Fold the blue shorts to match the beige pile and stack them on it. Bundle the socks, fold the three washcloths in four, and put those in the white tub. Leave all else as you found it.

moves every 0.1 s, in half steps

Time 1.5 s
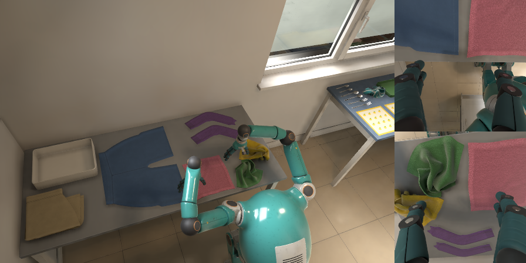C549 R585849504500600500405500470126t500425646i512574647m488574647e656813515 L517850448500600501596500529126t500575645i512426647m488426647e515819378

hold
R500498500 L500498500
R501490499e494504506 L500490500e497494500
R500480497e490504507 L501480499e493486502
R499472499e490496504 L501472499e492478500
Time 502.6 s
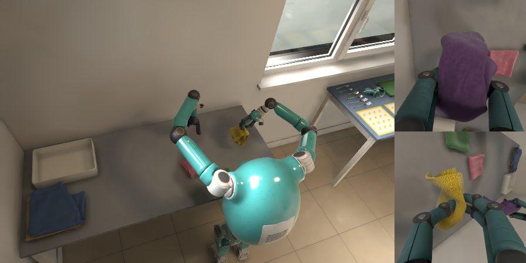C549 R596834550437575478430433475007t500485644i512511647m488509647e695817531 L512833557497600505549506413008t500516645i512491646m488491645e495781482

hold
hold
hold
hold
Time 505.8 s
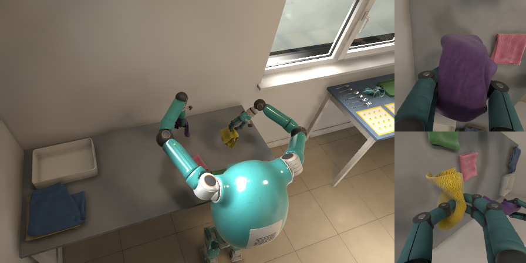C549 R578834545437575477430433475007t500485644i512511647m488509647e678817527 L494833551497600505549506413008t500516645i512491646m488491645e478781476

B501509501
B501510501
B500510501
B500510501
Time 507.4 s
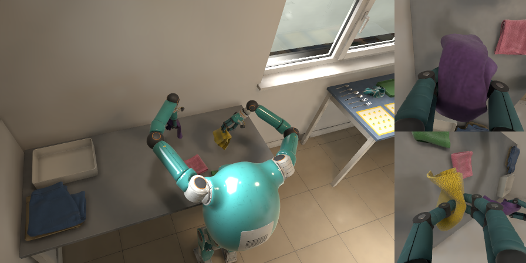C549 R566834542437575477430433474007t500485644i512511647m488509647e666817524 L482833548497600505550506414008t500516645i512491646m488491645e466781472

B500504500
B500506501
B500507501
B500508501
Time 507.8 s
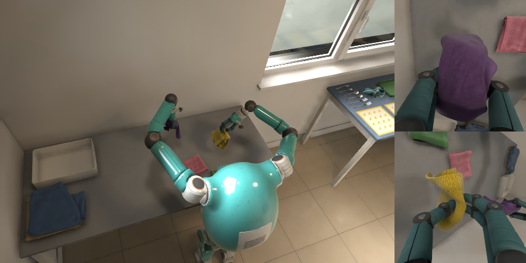C549 R564834541438575477430433474007t500485644i512511647m488509647e663817524 L479833546497600505550506414008t500516645i512491646m488491645e464781471

B501509500
B501509500
B501510501
B500510501
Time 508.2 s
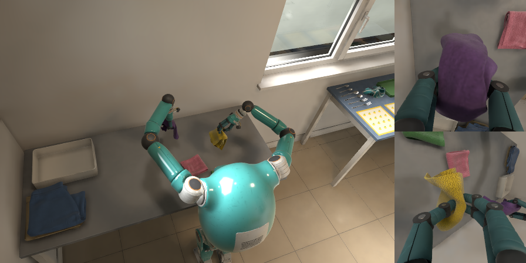C549 R560834540438575477430433474007t500485644i512511647m488509647e659817523 L475834546497600505550506414008t500516645i512491646m488491645e460781470

B500510501
B501510501
B501510501
B501509500
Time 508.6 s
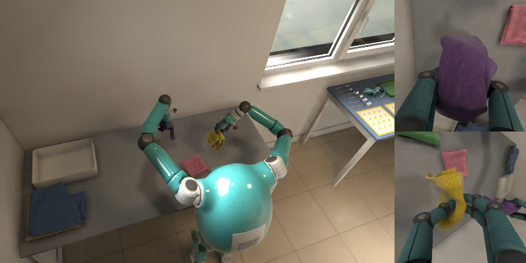C549 R555834539438575477430433474007t500485644i512511647m488509647e655817522 L470834544497600505550506414008t500516645i512491646m488491645e456781468

B500508500
B500507501
B500505501
B500504500
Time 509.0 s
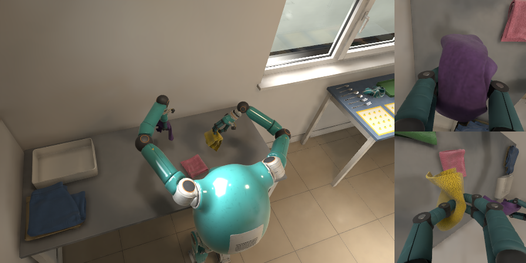C549 R552834538438575476430433474007t500485644i512511647m488509647e652817521 L468833543497600505551506414008t500516645i512491646m488491645e453781467

hold
hold
B500501500
B500502500
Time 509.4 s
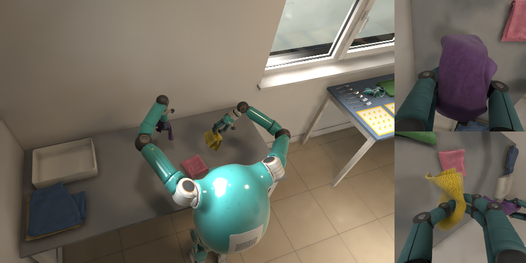C549 R552834538438575476430433474007t500485644i512511647m488509647e651817521 L467833543497600505551506414008t500516645i512491646m488491645e452781467

B501504501
B501506501
B500507500
B500508500
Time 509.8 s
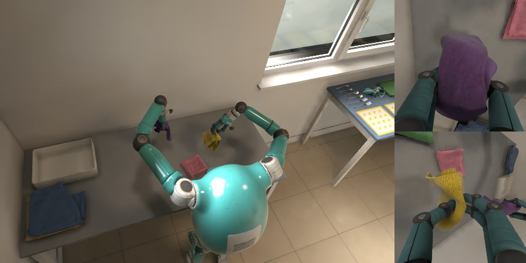C549 R549834537438575476430433474007t500485644i512511647m488509647e649817520 L465834542497600505551506414008t500516645i512491646m488491645e450781466

B501508501
B501509501
B500510501
B500511501
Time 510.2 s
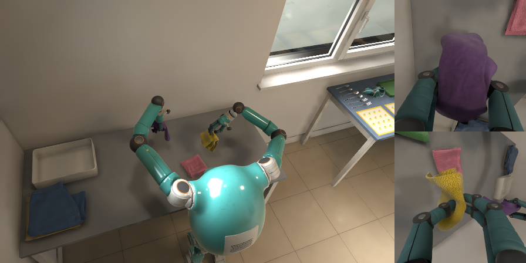C549 R545834536438575476430433473007t500485644i512511647m488509647e645817519 L460834540497600505551506414008t500516645i512491646m488491645e446781465

B501510501
B501510500
B501510500
B500509501
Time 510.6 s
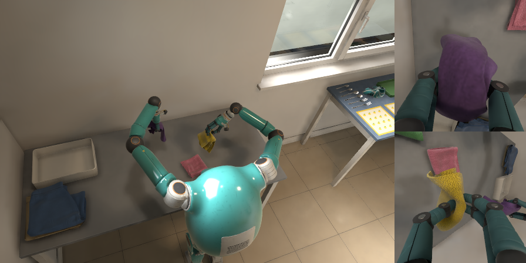C549 R540834535438575476430433473007t500485644i512511647m488509647e641817518 L456834539497600505551506414008t500516645i512491646m488491645e442781464

B500508501
B500507501
B501506500
B501505500
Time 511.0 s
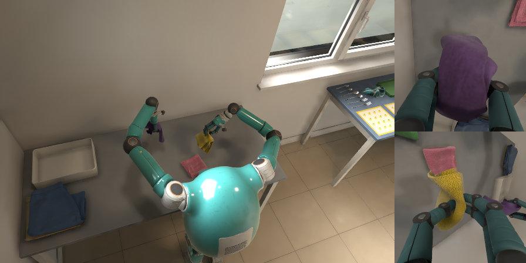C549 R537834533438575476430433473007t500485644i512511647m488509647e637817517 L453833538497600505551506414008t500516645i512491646m488491645e439781462

B500504500
hold
hold
B500501500
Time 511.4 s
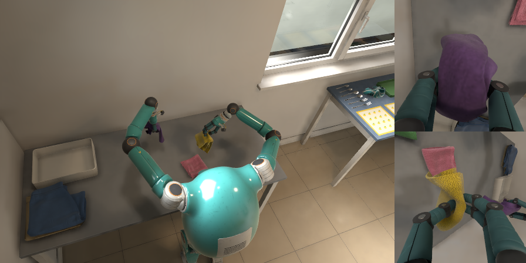C549 R537834533438575476430433473007t500485644i512511647m488509647e636817517 L452833537497600505551506414008t500516645i512491646m488491645e438781462

B501503500
B501505501
B500506501
B500507500
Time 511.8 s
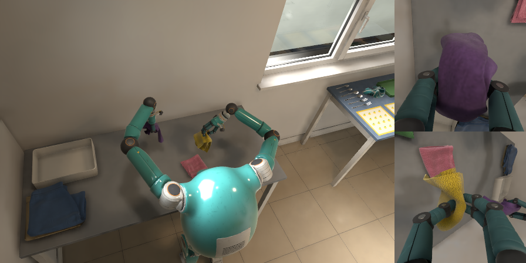C549 R535834533438575476430433473007t500485644i512511647m488509647e635817517 L450834537497600505551506414008t500516645i512491646m488491645e436781461

B500508500
B501509501
B501510501
B501510501
